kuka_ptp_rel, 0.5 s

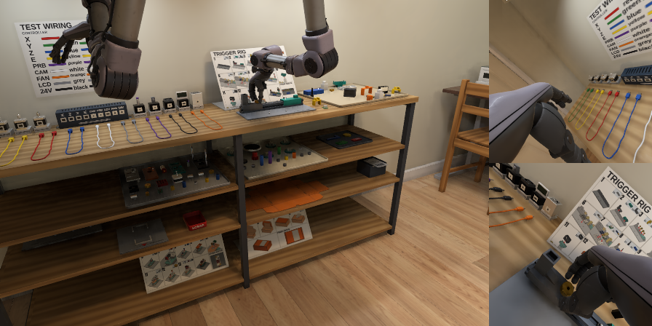R joints -6 16 100 9 -58 10, 454 -371 913, -1 -1 -100, 99 -11 -1, 33, tips 15 23 124, 23 71 126, 5 70 125, -11 40 65, -27 38 59. L joints 10 17 130 155 106 -143, 472 334 1141, 12 23 -97, -62 -74 -25, 96, tips 15 12 123, 26 -105 124, 5 -106 125, -16 -106 122, -40 -102 103. Torso joints 701. Base. Camera -724 543 1236, 75 -53 -39, -59 -81 -5

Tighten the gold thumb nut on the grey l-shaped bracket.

R: PTP_REL {A1 1.06, A2 6.45, A3 -1.17, A4 20.11, A5 -0.58, A6 -22.83}
